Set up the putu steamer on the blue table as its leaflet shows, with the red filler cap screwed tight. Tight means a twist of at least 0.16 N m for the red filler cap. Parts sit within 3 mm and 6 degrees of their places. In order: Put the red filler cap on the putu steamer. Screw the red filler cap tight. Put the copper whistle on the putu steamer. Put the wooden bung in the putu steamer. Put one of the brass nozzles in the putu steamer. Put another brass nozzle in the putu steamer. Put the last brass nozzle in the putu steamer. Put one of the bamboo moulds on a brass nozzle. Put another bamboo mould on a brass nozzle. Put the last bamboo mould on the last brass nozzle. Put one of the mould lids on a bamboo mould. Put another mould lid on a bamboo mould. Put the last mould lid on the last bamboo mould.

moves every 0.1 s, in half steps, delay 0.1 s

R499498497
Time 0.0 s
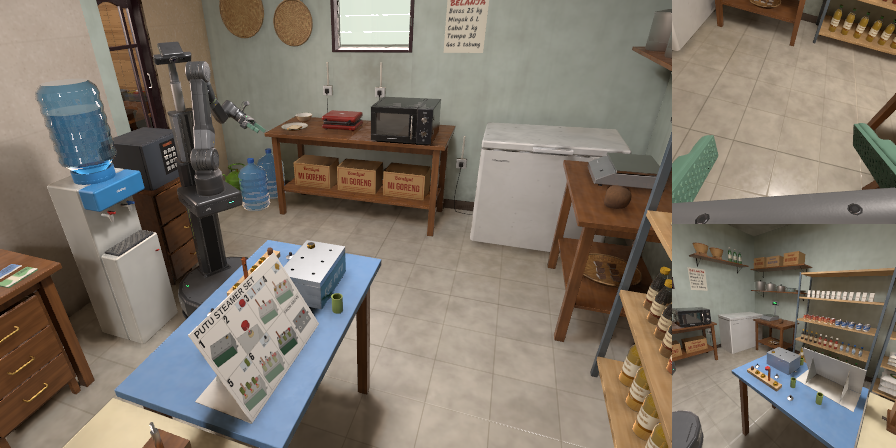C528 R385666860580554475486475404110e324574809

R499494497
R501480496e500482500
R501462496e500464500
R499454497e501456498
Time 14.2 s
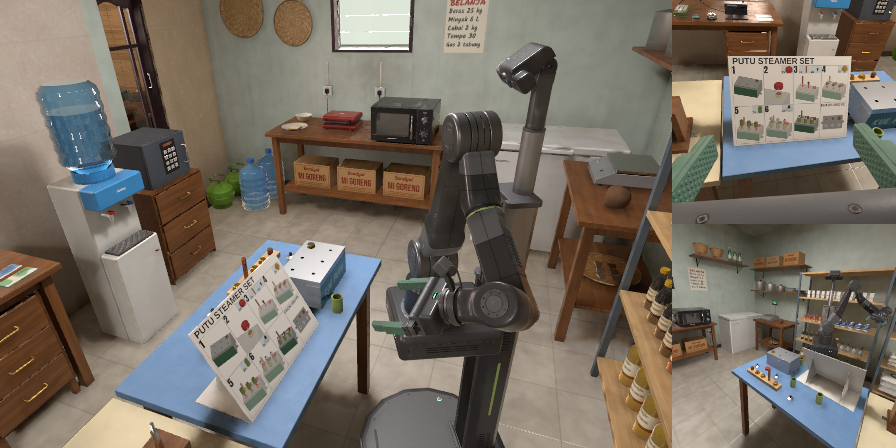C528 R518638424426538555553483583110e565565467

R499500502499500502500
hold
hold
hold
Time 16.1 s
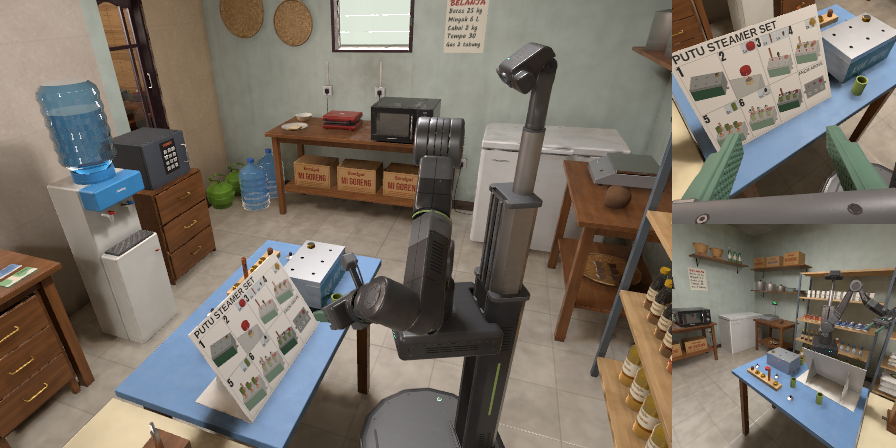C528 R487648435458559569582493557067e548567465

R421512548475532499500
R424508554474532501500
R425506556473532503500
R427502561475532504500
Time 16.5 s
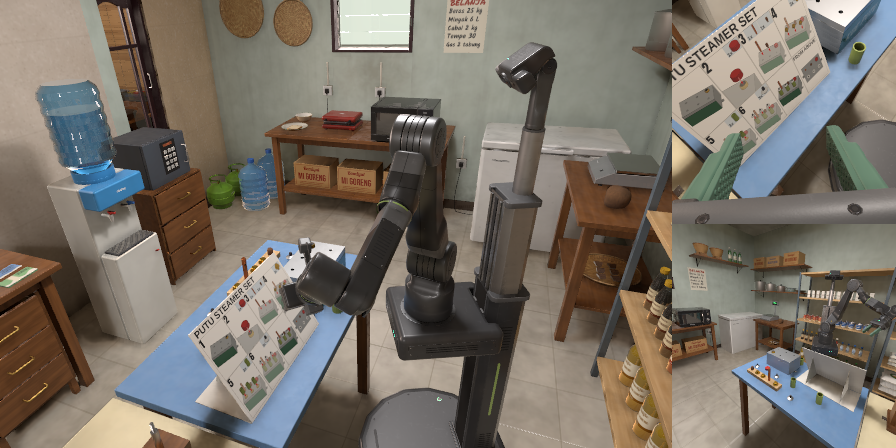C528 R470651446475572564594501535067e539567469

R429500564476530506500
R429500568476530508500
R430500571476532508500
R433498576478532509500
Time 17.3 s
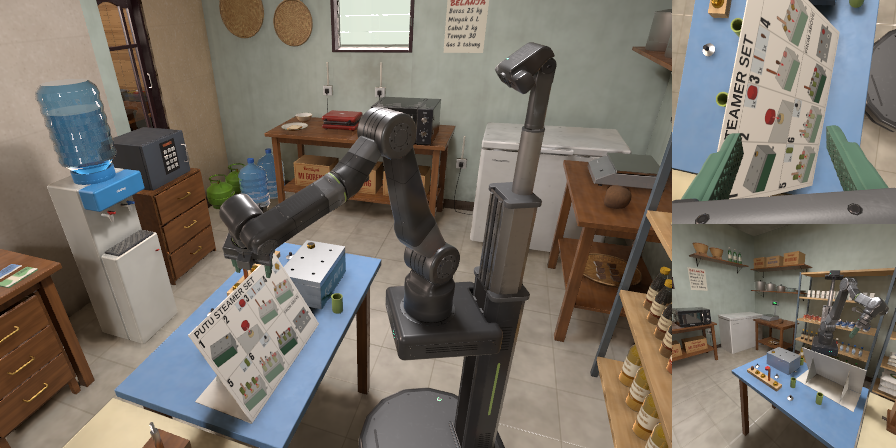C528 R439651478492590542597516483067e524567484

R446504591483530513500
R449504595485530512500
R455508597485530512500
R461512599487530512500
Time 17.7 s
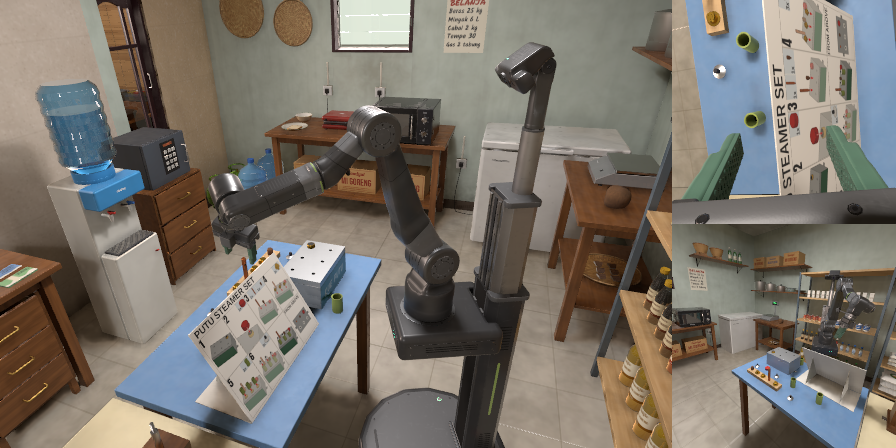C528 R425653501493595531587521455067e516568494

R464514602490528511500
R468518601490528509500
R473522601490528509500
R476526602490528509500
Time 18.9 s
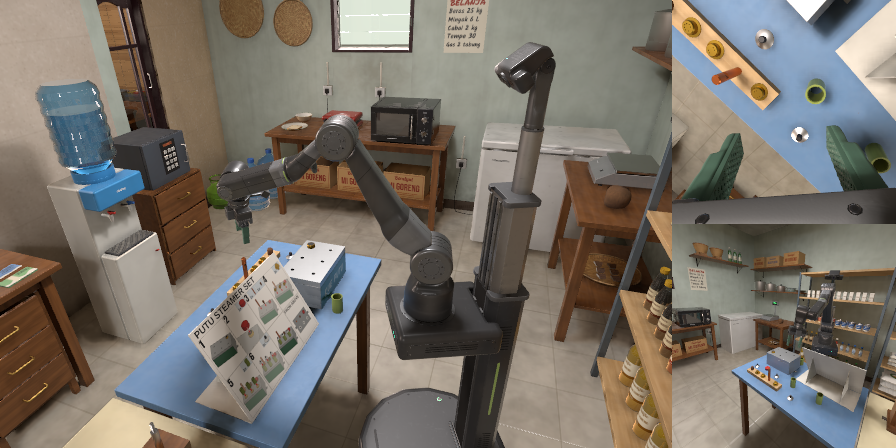C528 R414675565492598516543518411067e497579521

R517558589495522502500
R521562584493522502500
R526564581494522500500
R529568578496520501500
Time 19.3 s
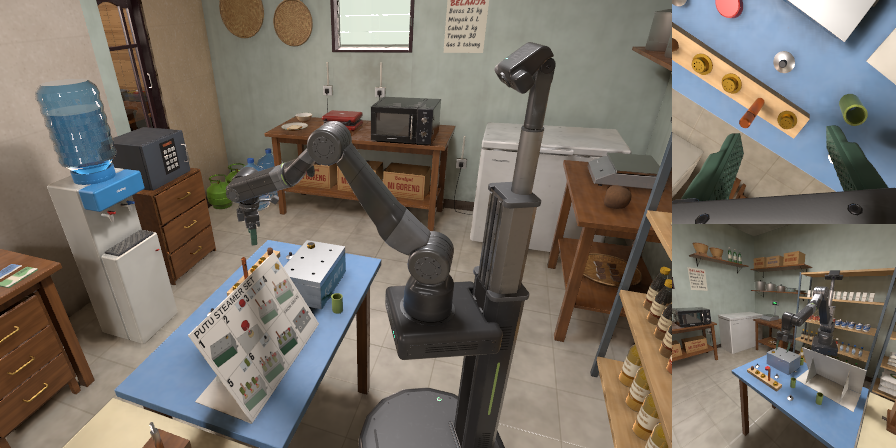C528 R417689585494599512527513405067e491587533

R533570573494520500500
R537572570494520498500
R540574567494520498500
R544576560494520498500
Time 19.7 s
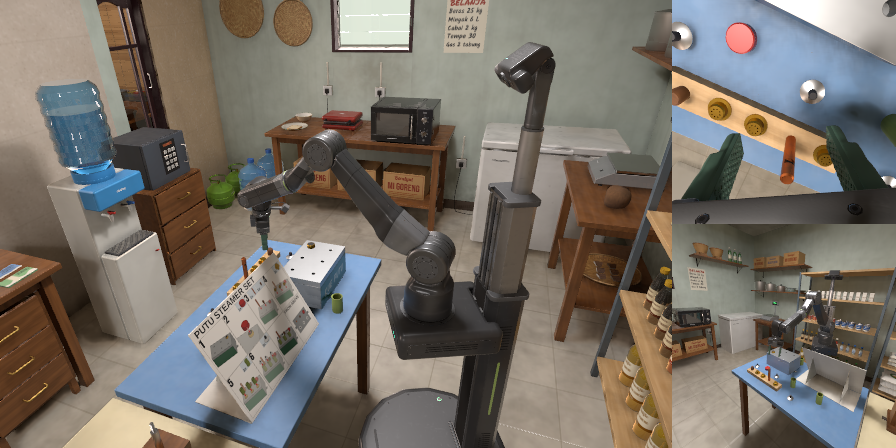C528 R424705601497600508512508401067e487596545

R548576557494518498500
R549578553494518498500
R551578548494518498500
R546568538494516498500
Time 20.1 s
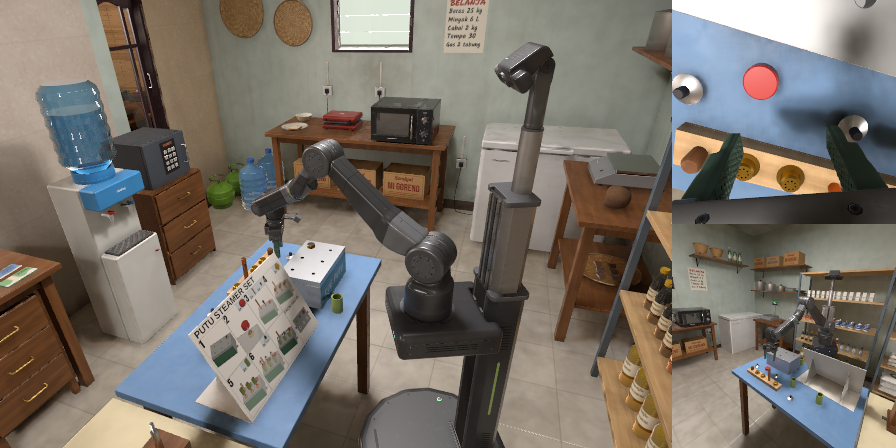C528 R435723614499600503497503400067e485606558

R537552528496512499500
R521528514498506499500
R508508503
hold
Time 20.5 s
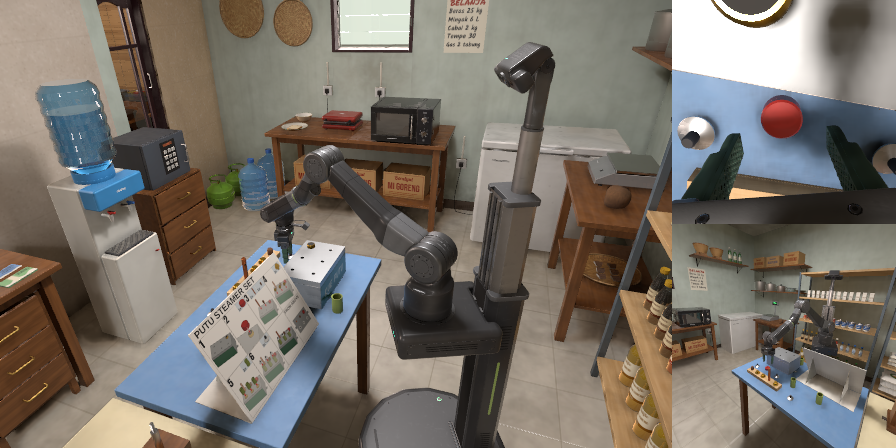C528 R441733620500600500490500400067e485613565

hold
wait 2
R504496495
hold
hold
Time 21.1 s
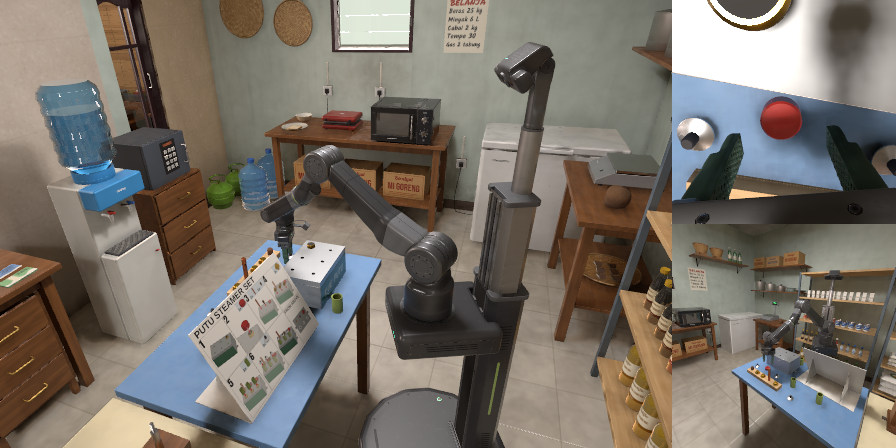C528 R441733619500600500490500400067e485613565

hold
R499528502
R498556506
R499564504
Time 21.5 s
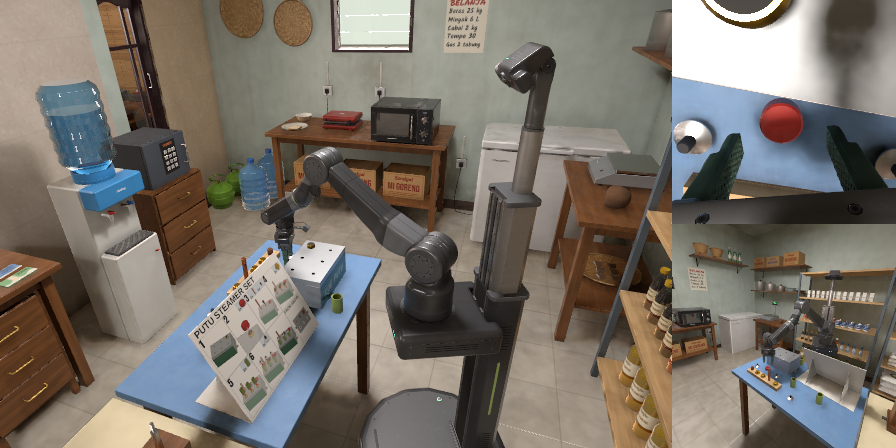C528 R441737620500600500490500400067e485615566

R499552502
R501534498
R501518498
hold
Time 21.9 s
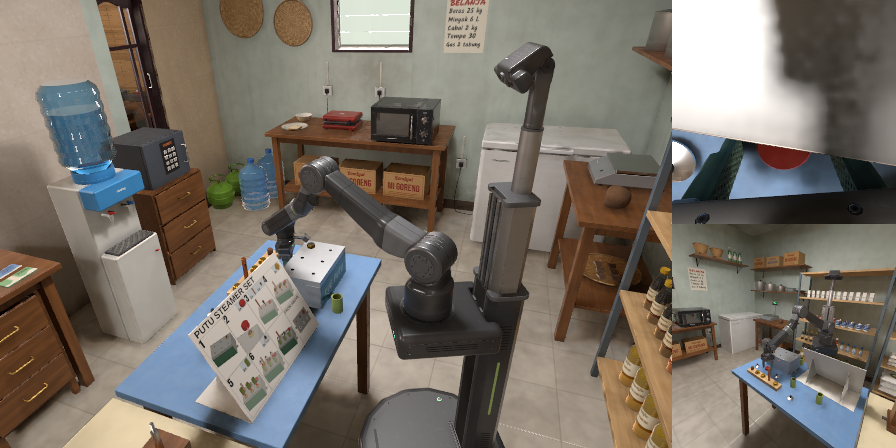C528 R440748620500600500490500400067e481623568

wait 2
R503498499
R503498499500500500460
R503498499500500500460
R501498498500500500460
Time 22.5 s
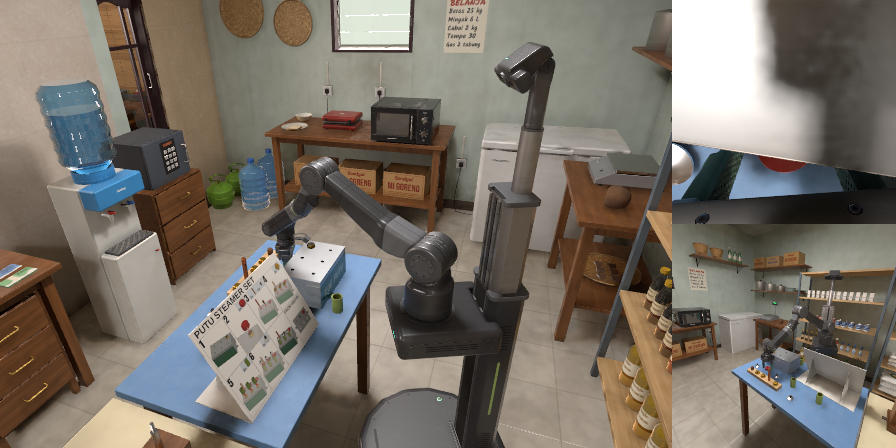C528 R440748620500600500490500400067e481624568

R501498498500500500460
R501498498500500500490
R503498499502500501490
R503496499502500501490
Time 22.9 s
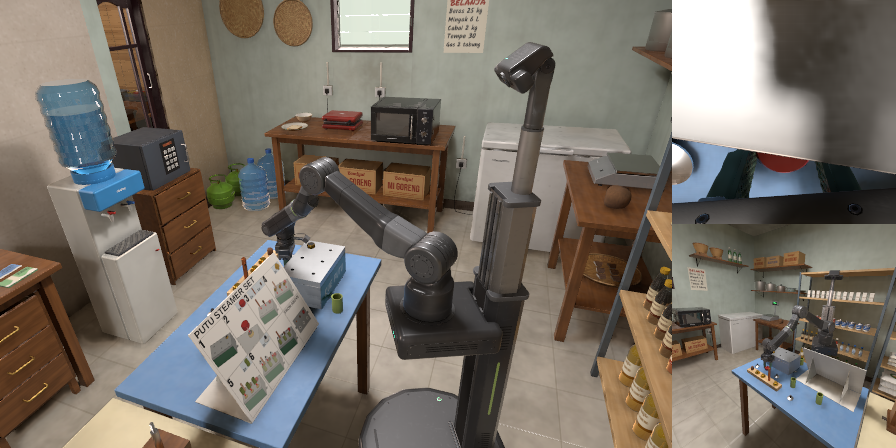C528 R440748620500600500490500400043e481624568

R503484499
R502470501
R501452503
R502438505500496500500
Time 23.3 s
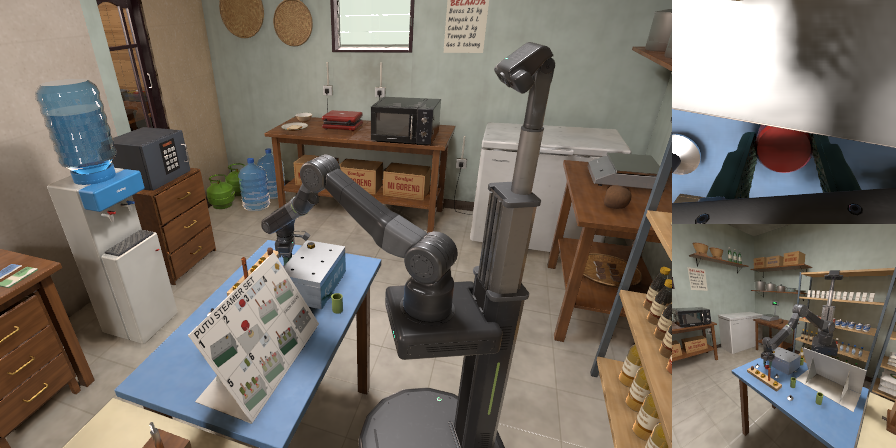C528 R440744621500600500490500400043e482622568

R504426508500476500500
R505426510498452499500
R507434509498430499500
R508444507500418500500
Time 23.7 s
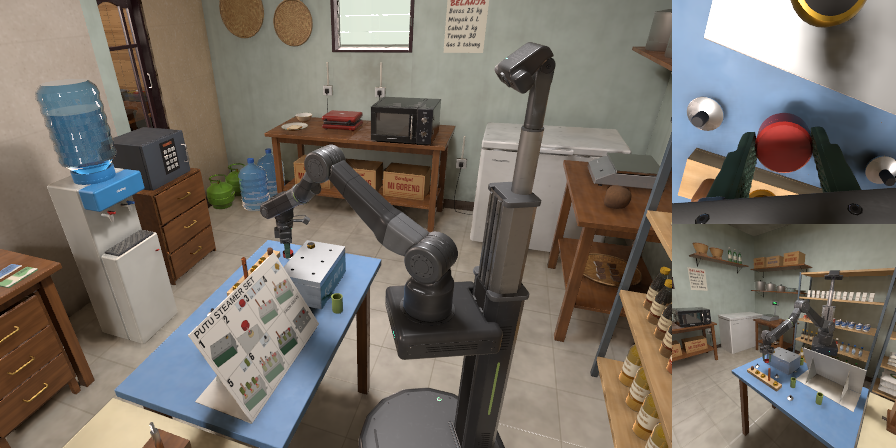C528 R441729623500600500516500401043e486613566

R510450501500414500500
R513456498500412500500
R517460495500412500500
R522462493500412500500
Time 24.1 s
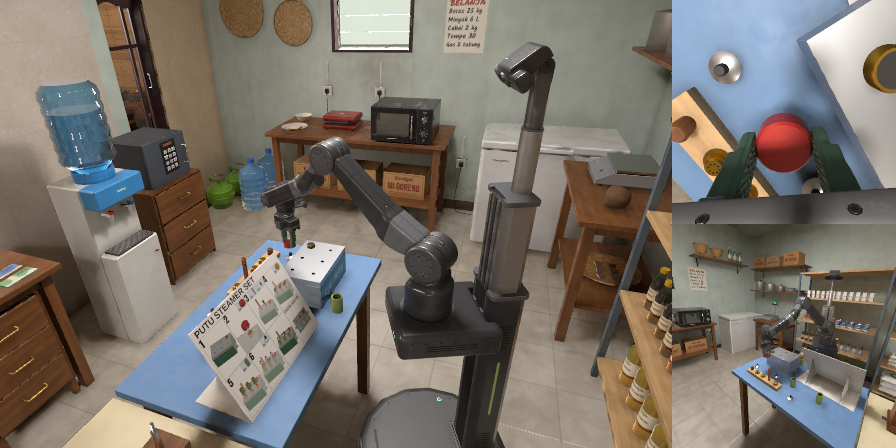C528 R443719623500600500574500432043e490607565

R526464488500412500500
R531468485500412500500
R533472484500412500500
R538474482500412500500
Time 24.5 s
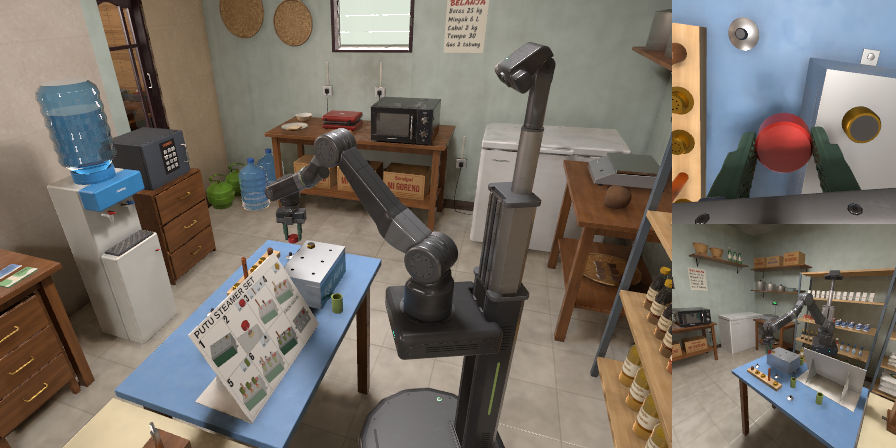C528 R449711621500600500600500494043e494599562

R544476477500412500500
R552476474500418500500
R565480468500444500500
R572484464500474500500
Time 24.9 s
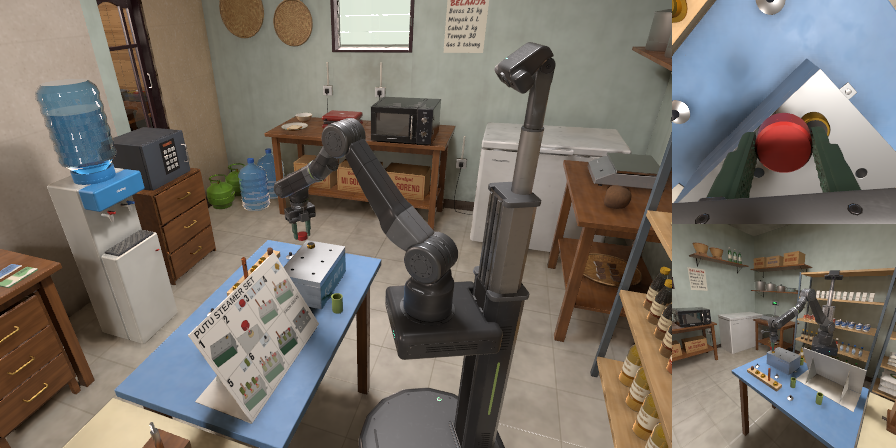C528 R459707616500600500585500553043e501591558

R562492469
R544498477
R521502488
R506500494
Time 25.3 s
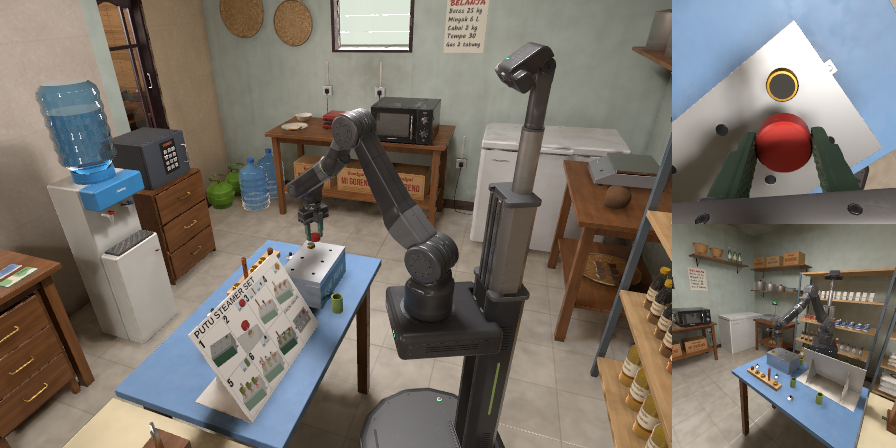C528 R471706610500600500581500559043e508583554

hold
hold
R490514516
R478532532
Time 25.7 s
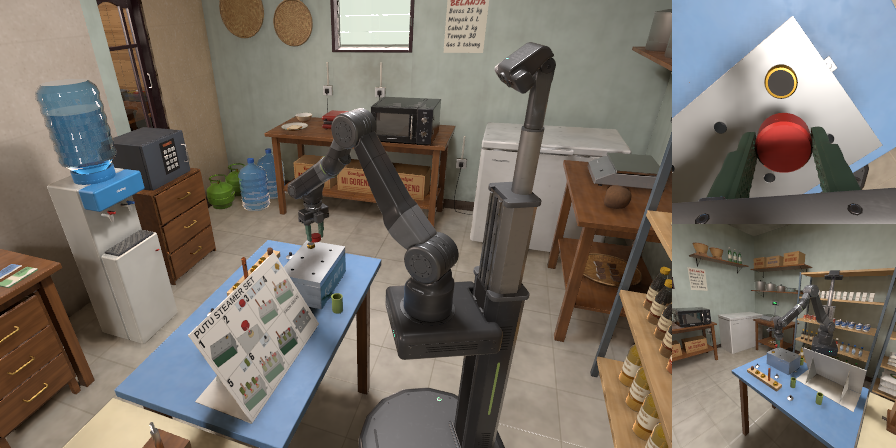C528 R470706611500600500581500558043e508583554

R475538536500498500500
R479530529
R490522516
R499516504
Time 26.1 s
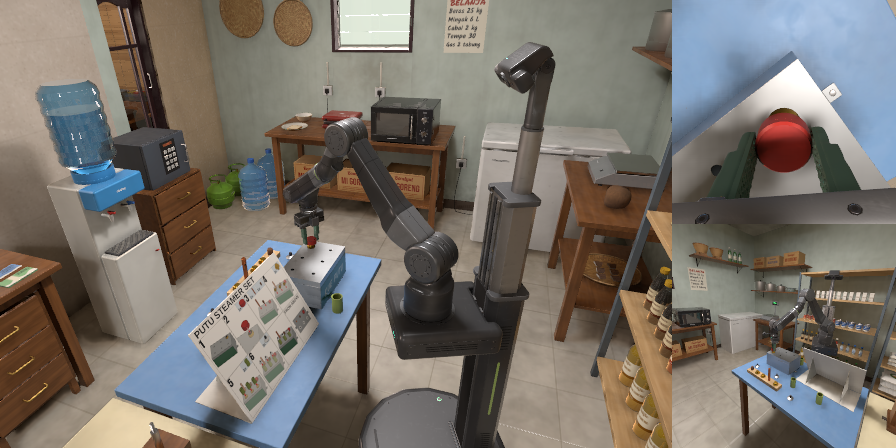C528 R465714618501600500581500559043e503591561

R503512499
R503510497
hold
hold
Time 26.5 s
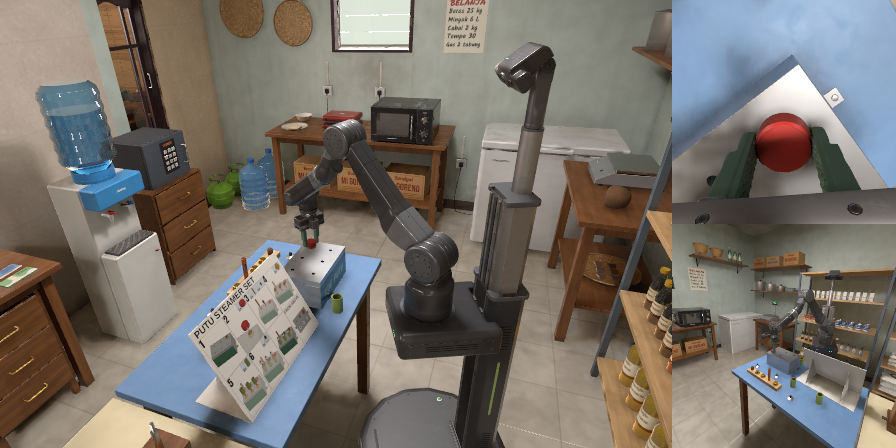C528 R465716618500600500581500559043e502593562

R501502498500532500500
R501502498500566500500
R501502498500588500500
R501502498500602500500
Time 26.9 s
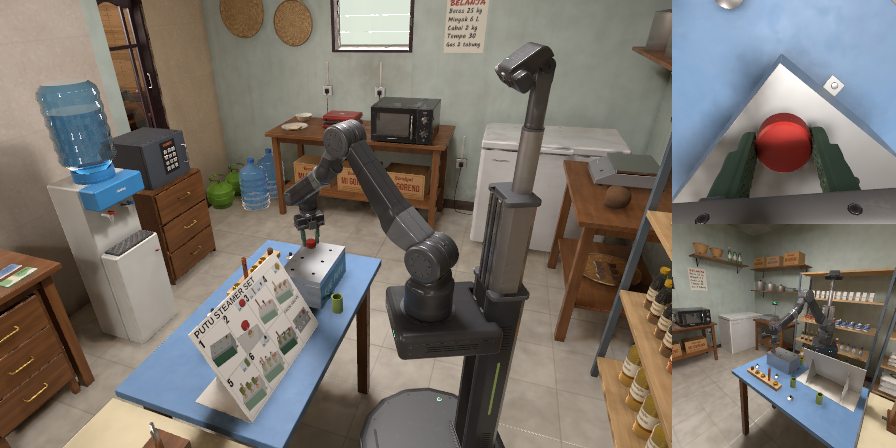C528 R465716618500600500595500530043e502593562

R501502498500608500500
R501502498500608500500
R501502498500608500500
R501502498500608500500
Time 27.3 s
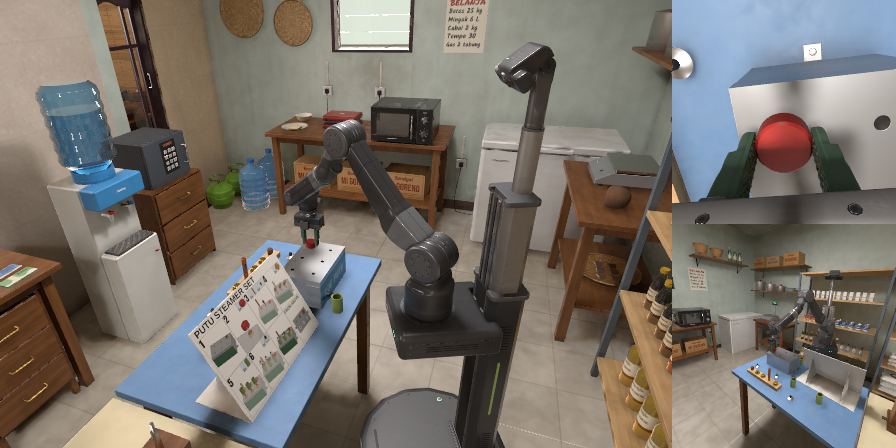C528 R465716618500600500588500452043e501593562

R501502498500608500500
R501502498502608501500
R501502498502608501500
R501502498500608500500
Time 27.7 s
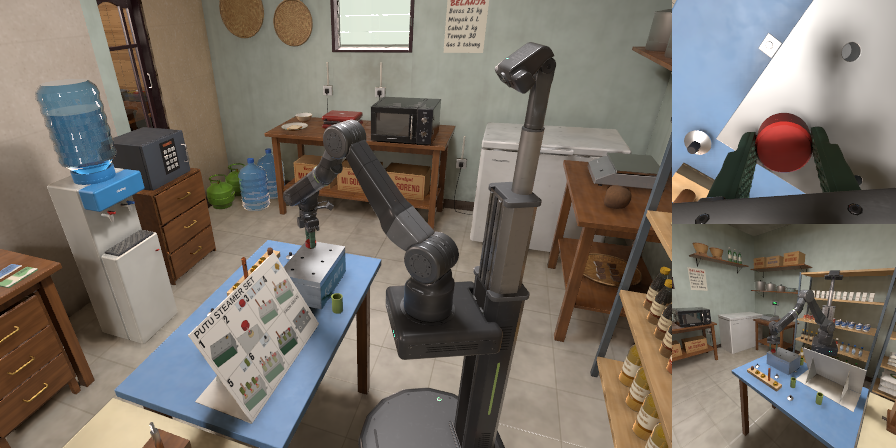C528 R465716618500600500525500403043e501593562

R501502498500608500500
R501502498502608501500
R501502498502608501500
R501502498500610500500
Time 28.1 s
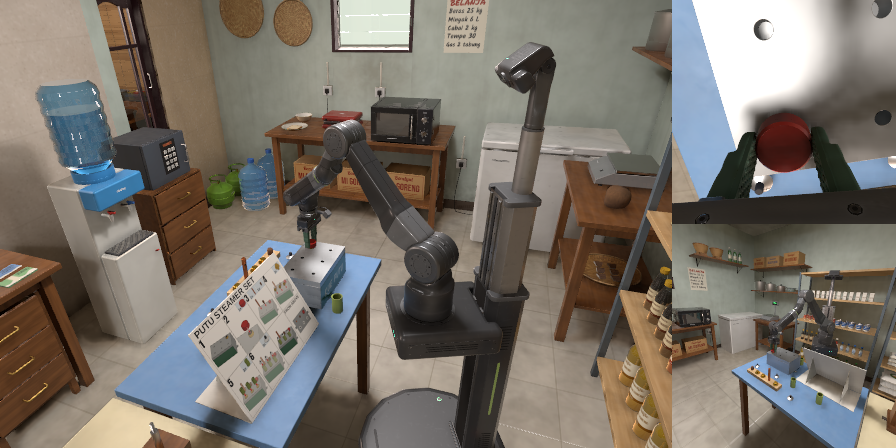C528 R465717618500600500447500415043e501593562

R501502498500610500500
R501502498502608501500
R501502498500608500500
R501502498500608500500
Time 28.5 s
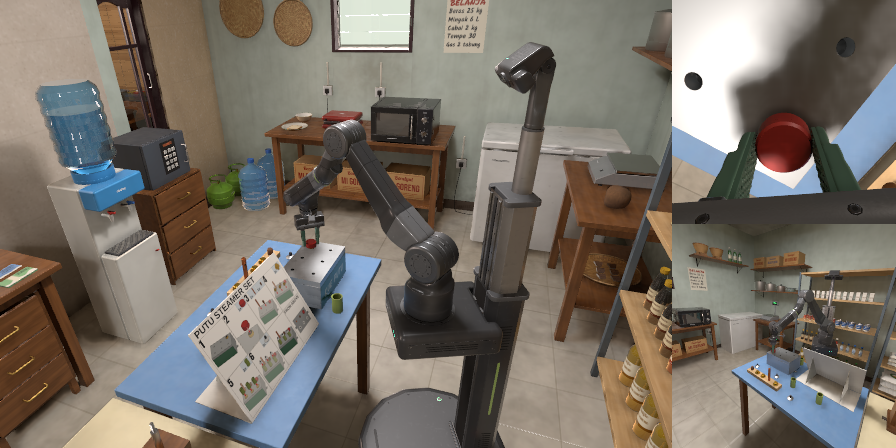C528 R465717618500600500402500481043e501593562

R501502498500608500500
R501502498500608500500
R503502499500608500500
R503502499500608500500
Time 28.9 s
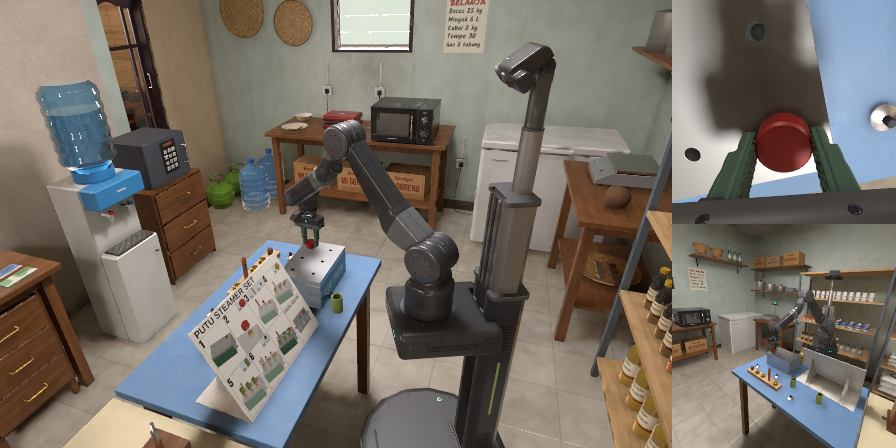C528 R465717618500600500419500559043e501593562

R501502498500608500500
R501502498500608500500
R501502498500608500500
R501502498500606500500
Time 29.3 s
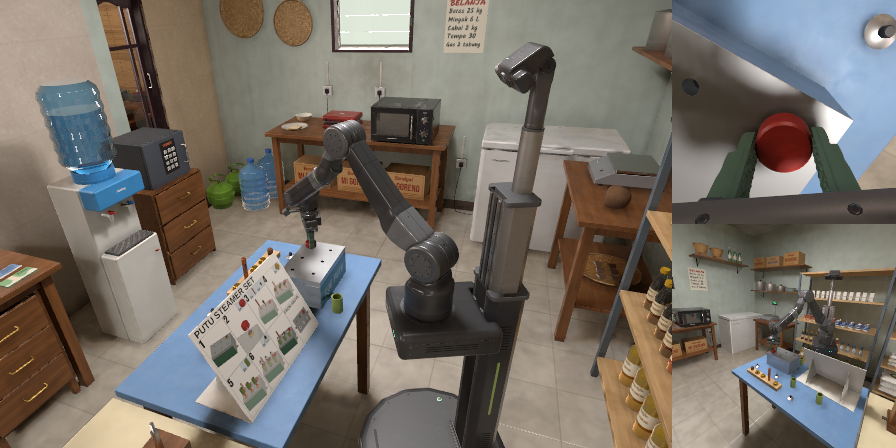C528 R465717618500600500487500599043e501593562

R503502499500596500500
R503502499500578500500
R501502498500544500500
R501502498500516500500
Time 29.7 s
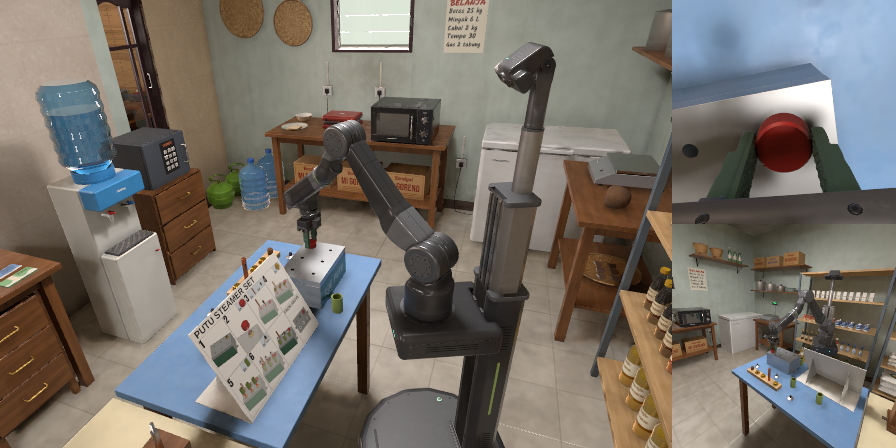C528 R465717618500600500549500587043e501593562

hold
hold
R503502499500500500515
hold
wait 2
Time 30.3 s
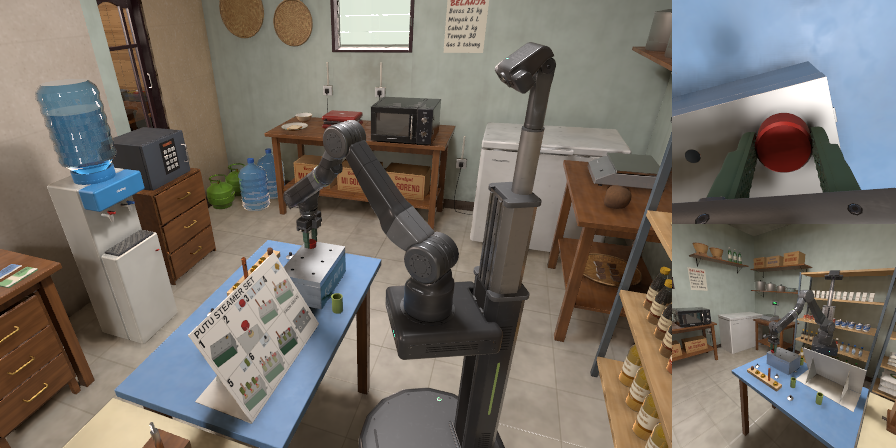C528 R465717618500600500552500586049e501593562

hold
hold
R501498496500496500500
R501498498500468500500
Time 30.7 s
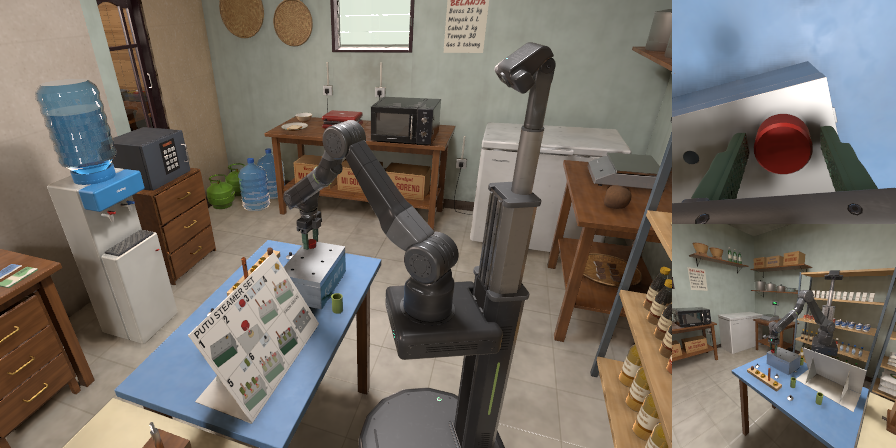C528 R465717618500600500551500586058e501594562

R501498498500438500500
R503498499500414500500
R503498499500400500500
R503498499500396500500
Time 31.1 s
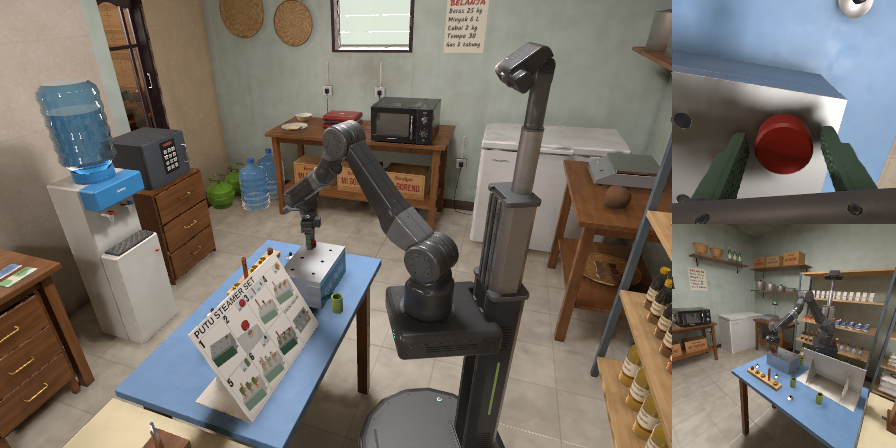C528 R465717618500600500502500600058e501594562

R501498498500394500500
R501498498499394502500
R503498499499394502500
R503498499500394500500
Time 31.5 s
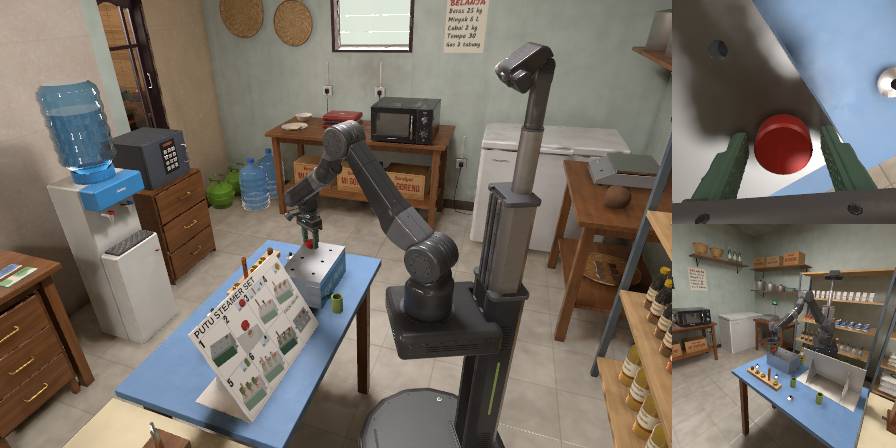C528 R465717618500600500429500570058e501594562

R503498497500394500500
R501498496500394500500
R501498498502394501500
R501498498500394500500
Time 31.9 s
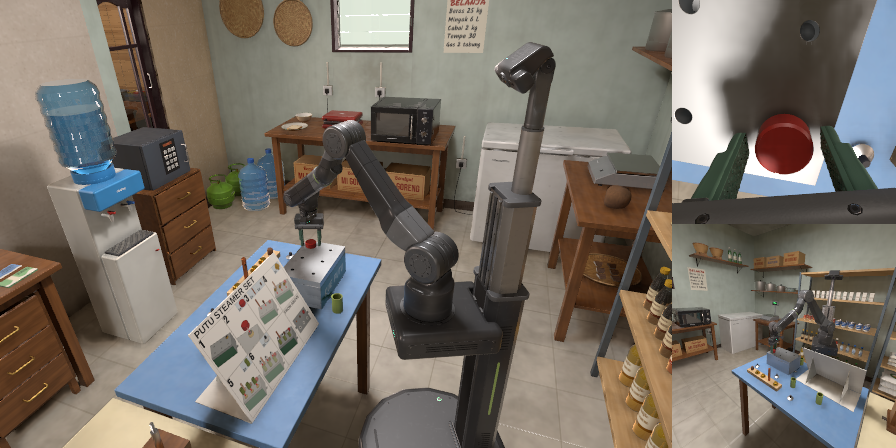C528 R465717618500600500400500497058e501594562

R503498499500394500500
R503498499500394500500
R503498499500394500500
R501498498500394500500
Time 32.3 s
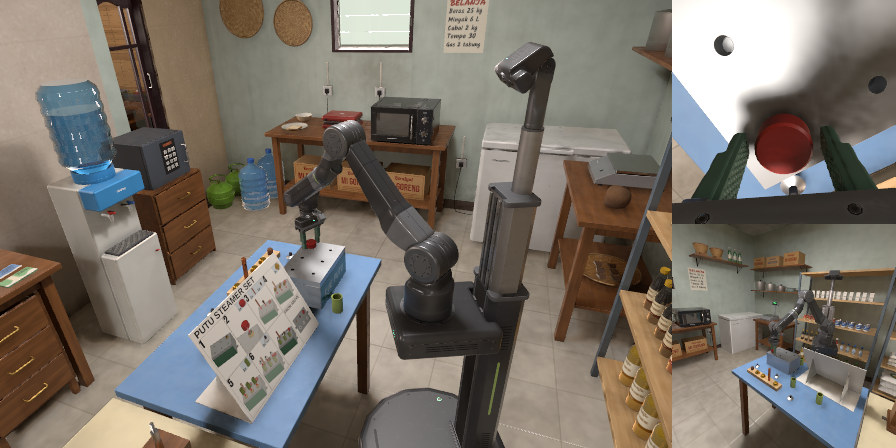C528 R465717618500600500434500425058e501594562

R503498499500394500500
R503498499502394501500
R503498499502394501500
R501498498500394500500
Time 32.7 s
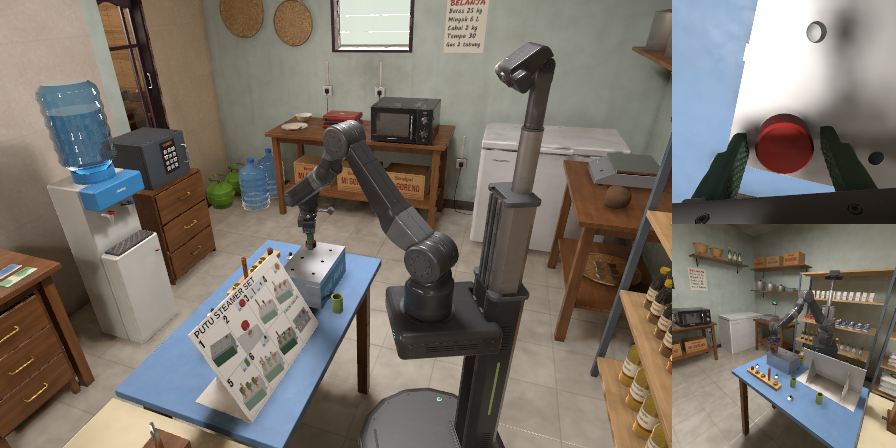C528 R465717618500600500509500400058e501593562

R501498498500394500500
R503500499500394500500
R503498497500394500500
R503498499500394500500
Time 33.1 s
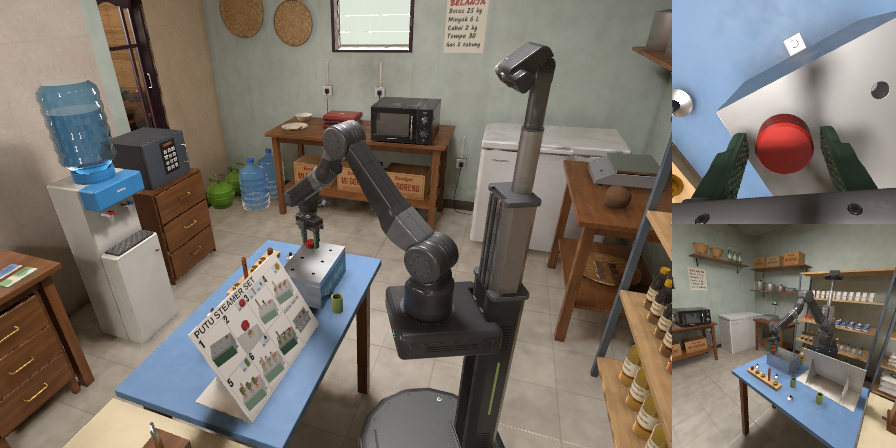C528 R465718618500600500579500438058e501594562

R501498498502394501500
R501498498502394501500
R503498499500396500500
R503498499500408500500
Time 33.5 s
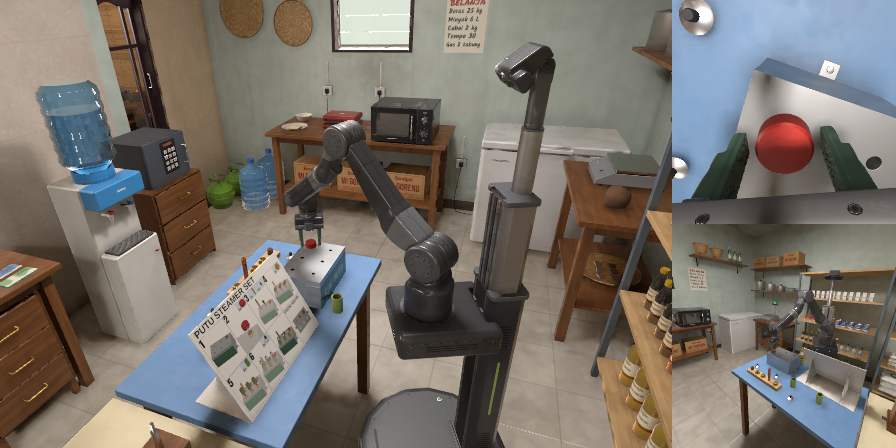C528 R465717618500600500599500515058e501594562

R503498499500426500500
R501498496500456500500
hold
hold
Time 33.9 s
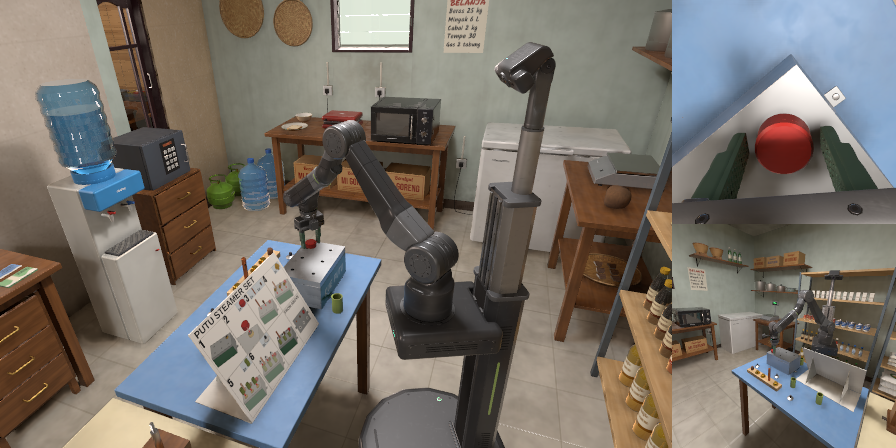C528 R465717618500600500582500557058e501594562

R503498499500500500460
R503498499500500500460
R503498499500500500460
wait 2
R501498498500502500460
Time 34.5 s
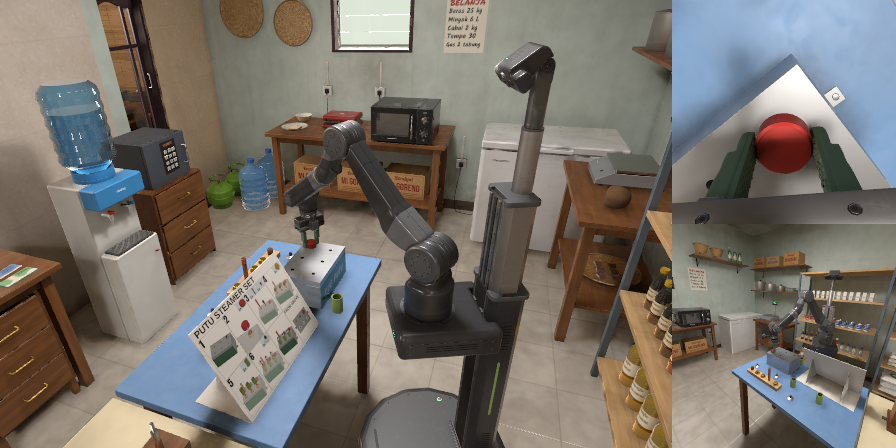C528 R465717618500600500582500557044e501594562

R501498498500506500490
R501498498502532501490
R501498498502562501490
R501498498500586500500
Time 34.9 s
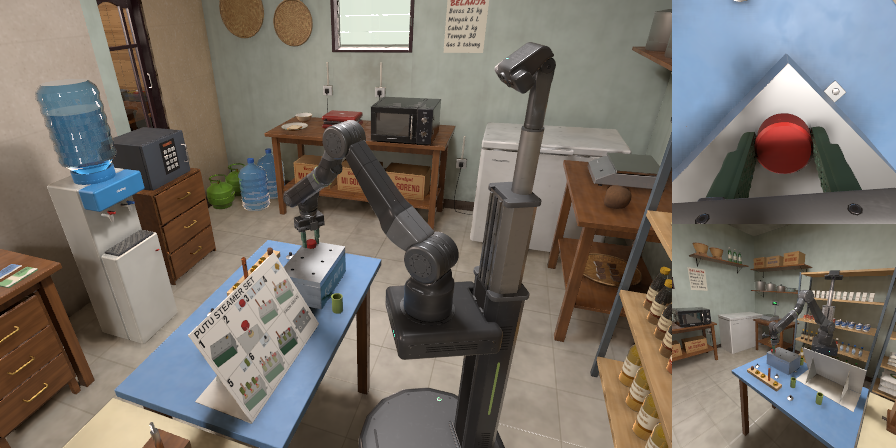C528 R465717618500600500591500542043e501594562

R503498499500600500500
R503498499500604500500
R503498499500606500500
R503498499500606500500
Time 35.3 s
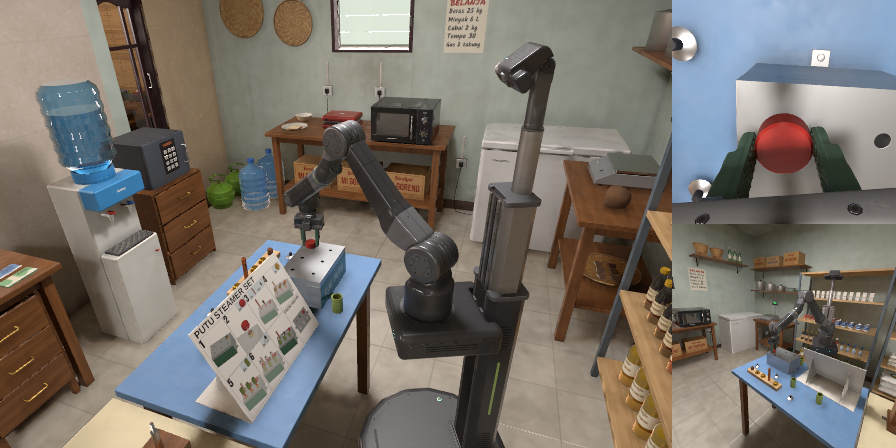C528 R465718618500600500595500468043e501594562

R503498499500606500500
R503498499500606500500
R503498499500606500500
R503498499500606500500
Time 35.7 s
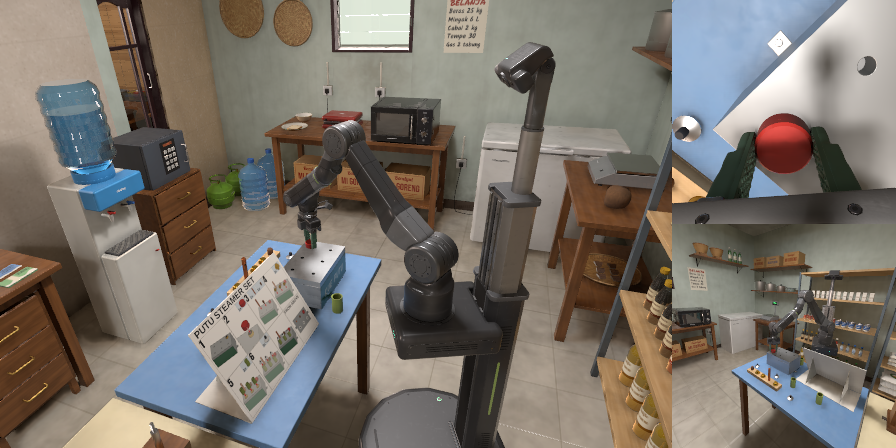C528 R465718618500600500542500409043e501594562

R503498499500606500500
R503498499500608500500
R503498499500608500500
R503498499500606500500
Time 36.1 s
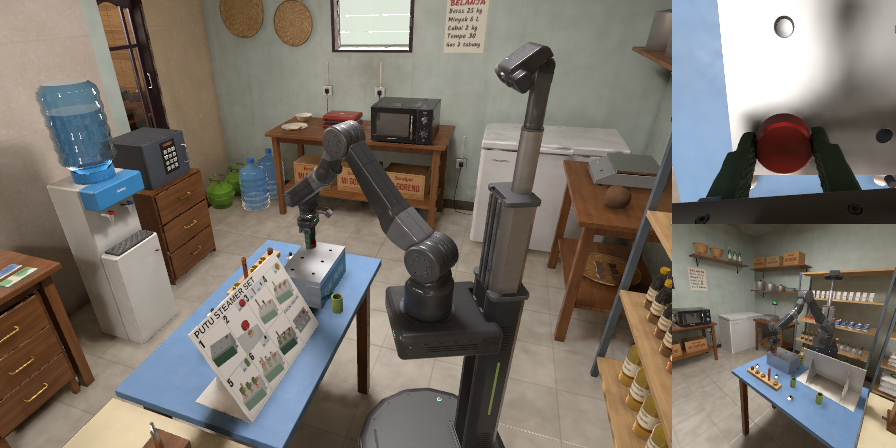C528 R465718618500600500462500407043e501594563

R503498499500606500500
R503498499500606500500
R503498499500606500500
R501498498500606500500
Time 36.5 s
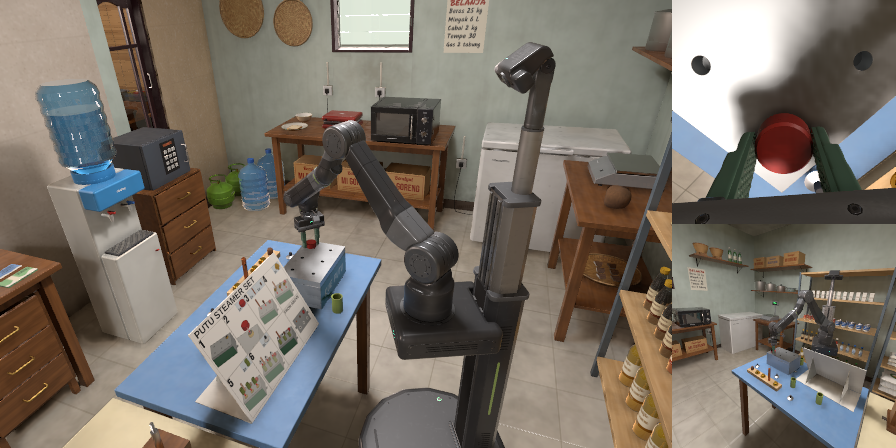C528 R465718618500600500407500463043e501594563

R501498498500606500500
R501498498500606500500
R501498498500606500500
R501498498500606500500
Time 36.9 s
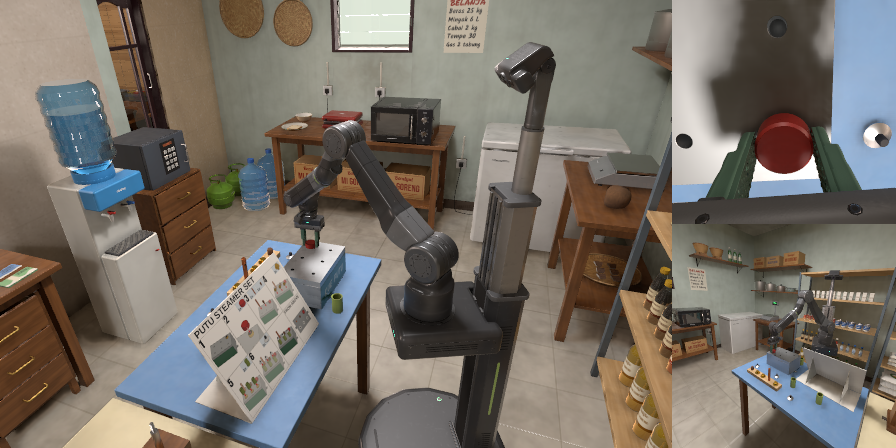C528 R465718618500600500409500543043e501594563

R501498498500606500500
R501498498500606500500
R501498498500606500500
R501498498500606500500
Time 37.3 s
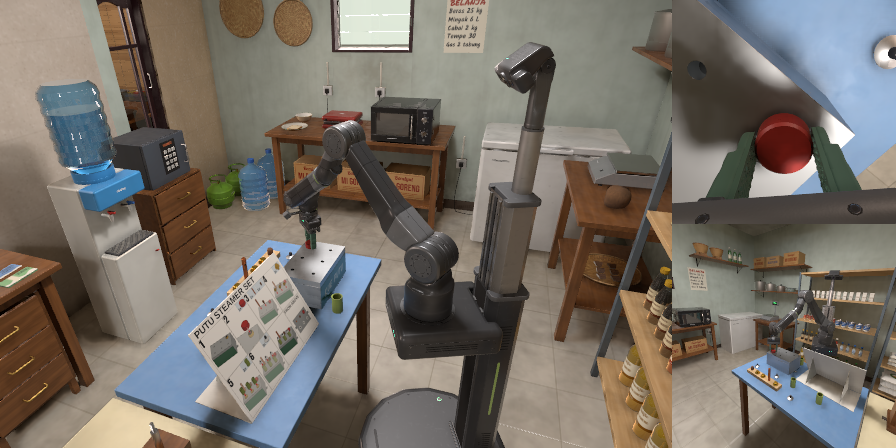C528 R465718618500600500469500595043e501594563

R501498498500604500500
R501498498500594500500
R501498498500576500500
R501498498500544500500
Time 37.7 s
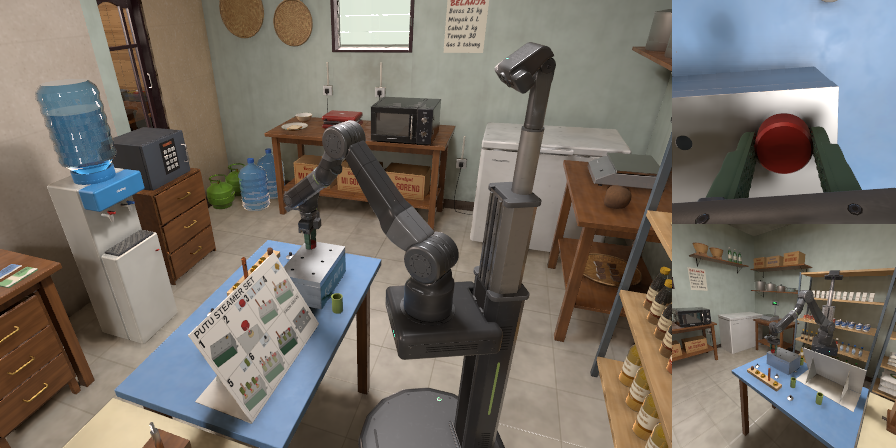C528 R465718618500600500541500591043e501594563

hold
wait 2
R501498498500500500515
hold
hold
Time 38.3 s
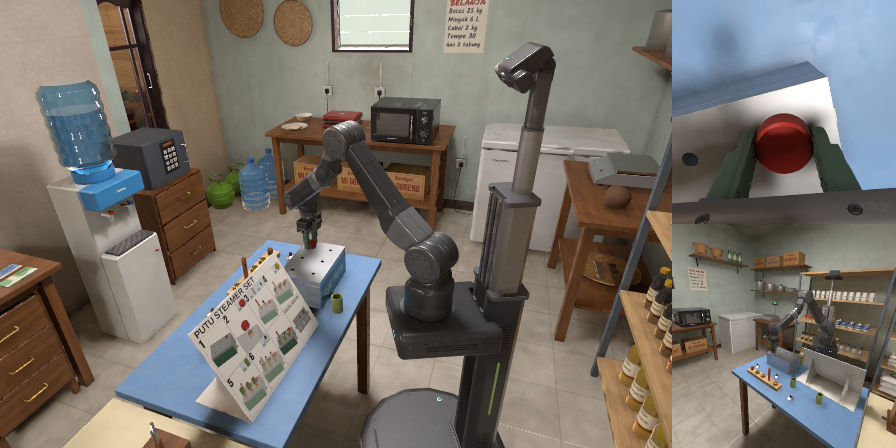C528 R465718618500600500552500585043e501594563

hold
hold
hold
R503498499500486500500
R503498499500460500500
